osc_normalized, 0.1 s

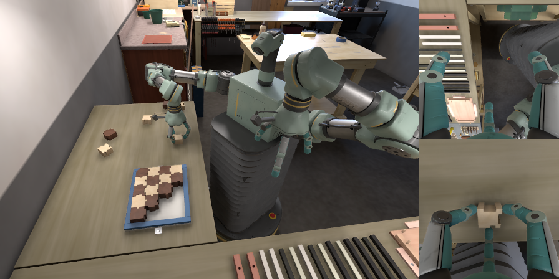R 361 -196 34, 0 0 -100, -89 -47 0, 53, tips 0 -34 147, 31 18 147, -30 17 147. L 317 311 291, 0 0 -100, 0 -100 0, 142, tips 0 82 147, 71 -41 147, -71 -41 147. Base. Camera 754 530 703, -49 -59 -64, -79 62 3

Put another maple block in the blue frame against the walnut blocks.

[0.000, 0.000, 0.000, 0.000, 0.000, 0.000, 0.53, 0.000, 0.000, 0.000, 0.000, 0.000, 0.000, 0.009, -0.004, -0.004, 0.000, 0.000, 0.000, 0.000, 0.000, 0.000, -1.00, 0.000, 0.000, 0.000, 0.000, 0.000, 0.000, 0.000, 0.000, 0.000, 0.000, 0.000, 0.000]
